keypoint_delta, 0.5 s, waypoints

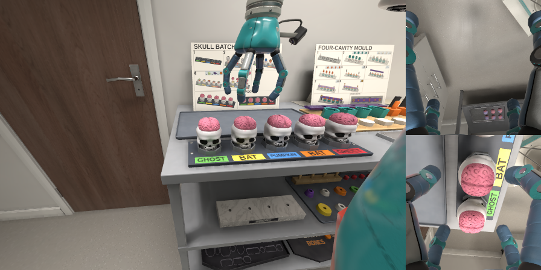R 106 60 317, 0 100 1, -55 0 -84, 87, tips 0 -51 124, 49 0 124, 0 50 124, -50 0 124. L -489 -51 -96, 0 100 0, 75 0 66, 126, tips 0 73 123, 73 0 123, 0 -73 123, -73 0 123. Base. Head -41 29. Camera 214, 0 48 88, 100 0 0

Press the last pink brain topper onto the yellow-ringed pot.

R498414524506499509493499489t500494500i507500500m500506500r493500500 L500500500 B500500500
